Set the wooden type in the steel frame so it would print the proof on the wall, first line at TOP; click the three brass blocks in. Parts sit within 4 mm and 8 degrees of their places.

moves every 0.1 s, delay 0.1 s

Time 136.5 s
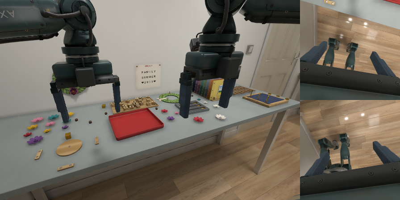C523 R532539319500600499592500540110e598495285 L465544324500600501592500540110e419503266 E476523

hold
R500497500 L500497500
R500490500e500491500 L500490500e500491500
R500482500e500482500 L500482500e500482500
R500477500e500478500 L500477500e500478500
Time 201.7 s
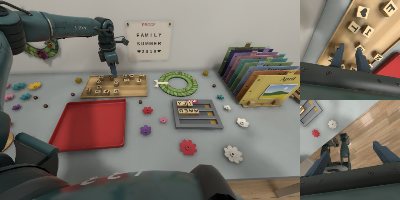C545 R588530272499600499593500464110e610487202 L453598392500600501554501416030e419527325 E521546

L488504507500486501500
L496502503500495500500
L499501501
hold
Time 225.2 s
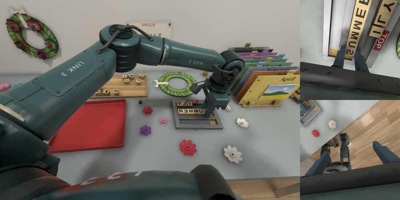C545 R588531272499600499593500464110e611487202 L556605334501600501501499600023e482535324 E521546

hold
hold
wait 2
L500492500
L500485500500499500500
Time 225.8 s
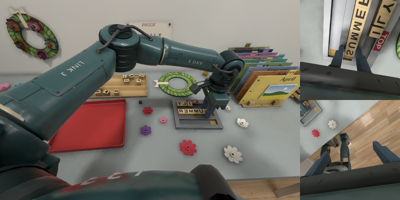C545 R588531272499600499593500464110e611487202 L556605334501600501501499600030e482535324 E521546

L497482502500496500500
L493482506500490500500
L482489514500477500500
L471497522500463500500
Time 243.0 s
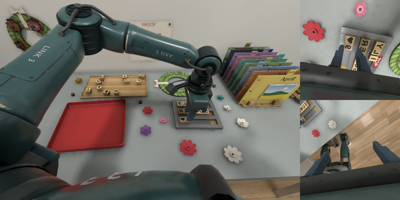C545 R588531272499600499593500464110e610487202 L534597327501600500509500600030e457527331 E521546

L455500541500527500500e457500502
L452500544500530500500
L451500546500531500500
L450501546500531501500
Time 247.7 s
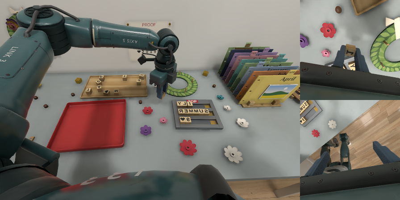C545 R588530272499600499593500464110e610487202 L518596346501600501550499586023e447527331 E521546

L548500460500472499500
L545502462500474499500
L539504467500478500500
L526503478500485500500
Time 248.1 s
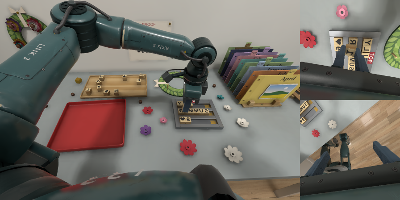C545 R588530272499600499593500464110e610487202 L539597328501600501513499599023e466527329 E521546

L514502489500492499500
L505501496500496499500
hold
hold
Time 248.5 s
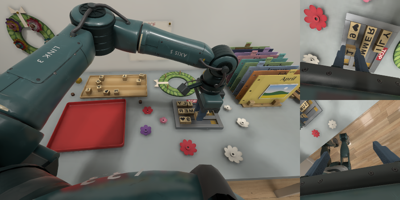C545 R588530272499600499593500464110e610487202 L544598324501600501501499600023e470527328 E521546

hold
hold
L500508501500501501500
L499516501
L496515500
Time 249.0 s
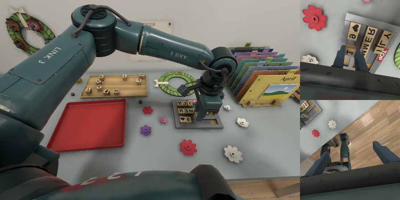C545 R588530272499600499593500464110e610487202 L544601324500600501502499600023e470529328 E521546

L494511500
L494508500
L495507500
L497505500
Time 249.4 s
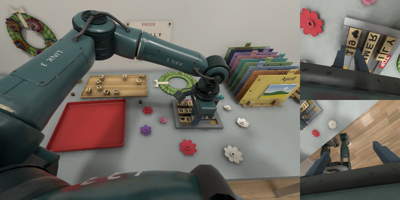C545 R588530272499600499593500464110e610487202 L542605324500600501502499600023e468530329 E521546

hold
hold
hold
L500500500500500500510
L500500500500500500507
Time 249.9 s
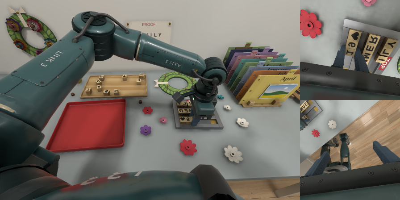C545 R588530272499600499593500464110e610487202 L541606324500600501502499600024e468531329 E521546

hold
hold
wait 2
L500492500
L499484500
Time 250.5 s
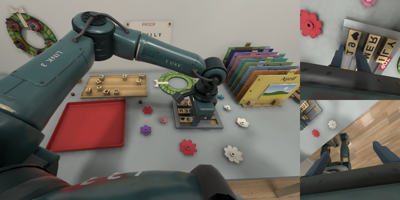C546 R588530272499600499593500464110e610487202 L541604324500600501502499600030e468530329 E521546

L496480502500496500500
L491481505500490500500
L479489512500477500500e478489503
L466496519500463500500e468490504
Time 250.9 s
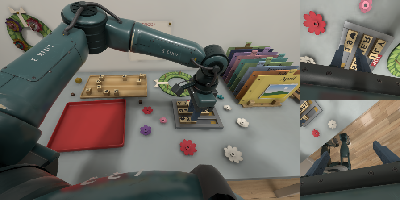C545 R588530272499600499593500464110e610487202 L536597327500600501483499599030e462525330 E521546

L458500523500454500500e460491503
L454500525500450500500
L453500526500449500500
L453500526500449500500
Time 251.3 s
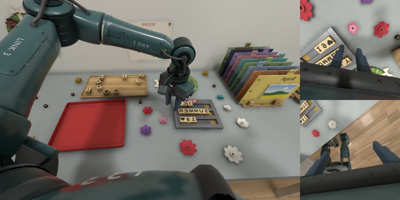C545 R588530272499600499593500464110e610487202 L517597338501600501421500561030e443522330 E521546

L453501526500448501500
L453500526500448501500
L453500525500448501500e463497490
L453500525500448500500e466497489
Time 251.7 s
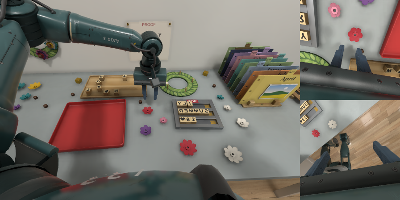C545 R588530272499600499593500464110e610487202 L496597350500600501401500486030e426522327 E521546

L453500526500449500500e468499488
L453500526500449501500
L454501526500448501500
L454500526501448501500
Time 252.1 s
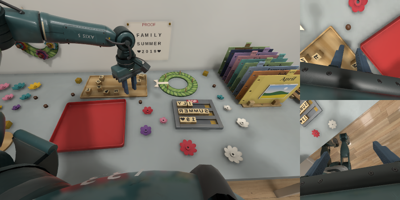C545 R588530272499600499593500464110e610487202 L475597361501600500441501419030e413523322 E521546

L453500526501449501500
L453500526500449500500
L453501526500448500500
L454502525500449501500
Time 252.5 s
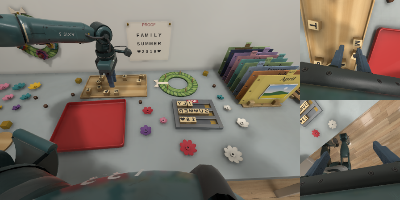C545 R588530272499600499593500464110e610487202 L453597373501600501517501401030e404525317 E521546

L457504523500453501500
L462505521501459500500
L474505515501472500500
L487504507500485500500
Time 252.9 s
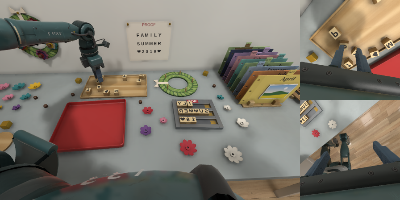C545 R588530272499600499593500464110e611487202 L437599382500600501570501429030e402528316 E521546

L496502503500494500500
L499500501
hold
hold
L501507501500501501500
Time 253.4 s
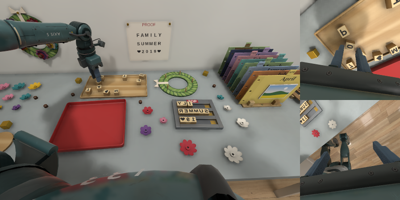C545 R588530272499600499593500464110e610487202 L436599383500600501574500433030e402528316 E521546

L501513502
L500514502
L500511501
L500507500
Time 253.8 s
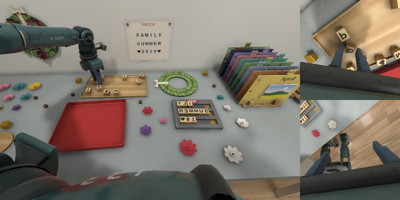C545 R588530272499600499593500464110e610487202 L436605384500600501573501432030e404530318 E521546

L500504500501500500487
hold
hold
hold
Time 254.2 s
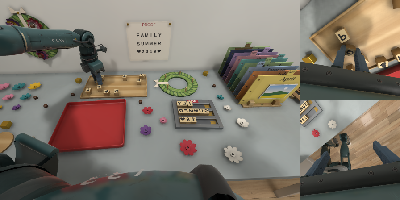C545 R588530272499600499593500464110e610487202 L436606384500600502573502432023e403530318 E521546

hold
L500500500500500500493
L500500500500500500504
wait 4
L500494500
L501487500500501500500
L502479499500502500500
L505476497499506500500
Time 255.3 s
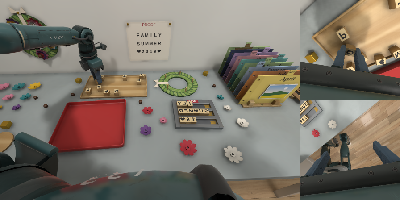C545 R588530272499600499593500464110e610487202 L437601383500600502572502431023e403528317 E521546

L517483491499518500500
L531493484500531500500
L542498478500542500500
L549500475499549500500
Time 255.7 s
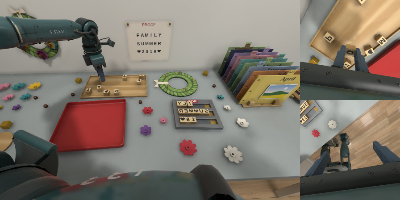C545 R588530272499600499593500464110e610487202 L449596377500600502536502407023e404526317 E521546

L552500473499552500500e515495509
L552500473500553500500e518493510
L552500473500553500500e521495511
L552500473499552500500e526497513
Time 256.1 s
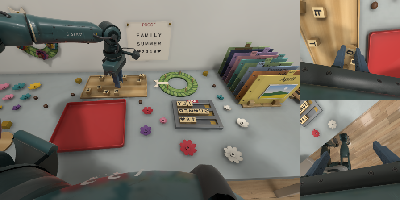C545 R588530272500600499593500464110e610487202 L472596365499600502457501410023e412524322 E521546

L552500473499552500500e529497513
L551500473499552499500e530497512
L551500473499552499500
L552500474500553500500
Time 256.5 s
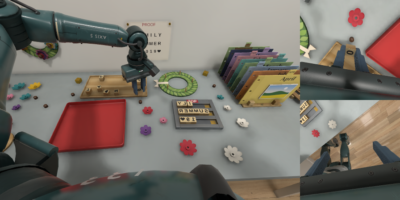C545 R588530272500600499593500464110e610487202 L495596352500600501405500468023e426523327 E521546

L552500474500553500500
L551500473499552499500
L551500473499552499500
L552500474500553499500e547503502
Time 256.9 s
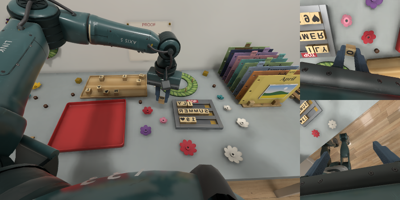C545 R588530272500600499593500464110e610487202 L518596340500600500412500548023e445525331 E521546

L552500474500553499500e548503499
L551500474500552500500e548504495
L547502476500549500500
L541504479500542499500
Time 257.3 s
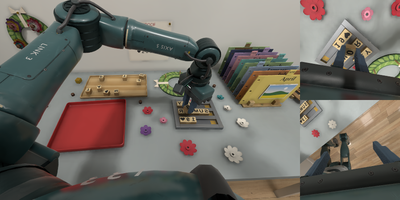C545 R588530272499600499593500464110e610487202 L541596328500600501472499596023e467527329 E521546

L528503486500529499500
L515503492500515500500
L506502497500506500500
hold
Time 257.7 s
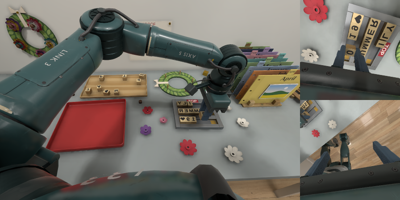C545 R588530272499600499593500464110e610487202 L549597324500600501501499600023e475529327 E521546

L499499501500500499500
hold
L500500500
L500501500
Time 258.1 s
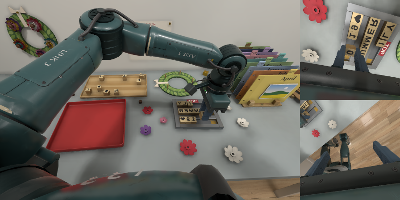C545 R588530272499600499593500464110e610487202 L549597324501600501501499600023e474529327 E521546

L500508500499500501500
L500514500
L497513499
L494510499
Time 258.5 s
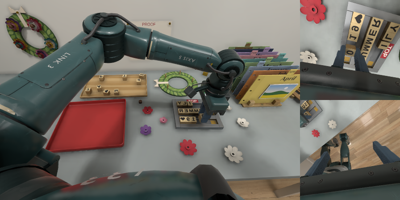C545 R588530272499600499593500464110e610487202 L549602323500600500501500600023e474531327 E521546

L493509500
L495508500
hold
hold
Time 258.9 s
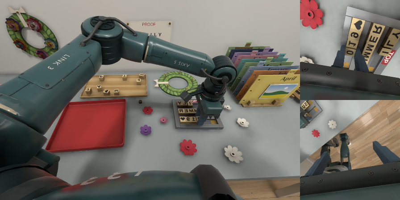C546 R588530272499600499593500464110e610487202 L547605324500600500501500600023e473533328 E521546

L500500499
hold
L500500500499500500510
L500500500499500500507
L500500500
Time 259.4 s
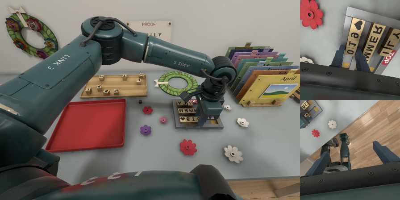C545 R588530272499600499593500464110e610487202 L547605324500600499501501600030e473533328 E521546

hold
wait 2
L500492500
L499485501
L497481504500503500500
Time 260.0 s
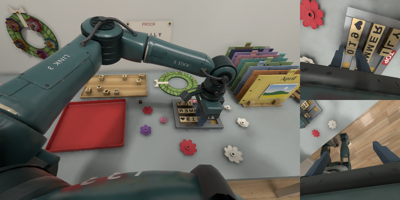C545 R588530272499600499593500464110e610487202 L547603323500600499501501600030e472531328 E521546

L493482509500507500500
L484490522500516500500
L474497534500525500500
L468500542500531500500
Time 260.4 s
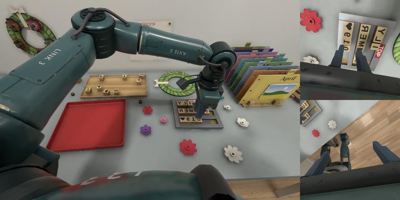C545 R588530272499600499593500464110e610487202 L541597331500600500520500598030e465530330 E521546

L465500546500534500500
L464501547500535500500
L464501547500536500500
L464500547500536500500
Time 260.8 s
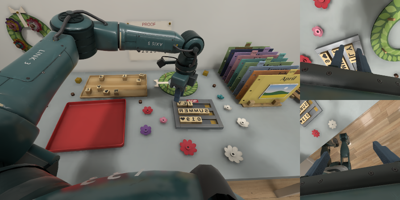C545 R588530272499600499593500464110e610487202 L526597351500600500565500576030e452532332 E521546

L464500547500536500500
L464500547500536500500e487501500
L464500547500536500500
L465500547501536500500
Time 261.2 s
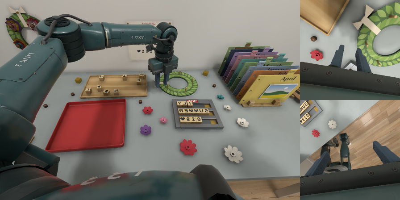C545 R588530272499600499593500464110e610487202 L510597373500600500595500531030e446534332 E521546

L465502546501535500500
L467503544501533500500
L471505538500530500500
L482505526500521500500
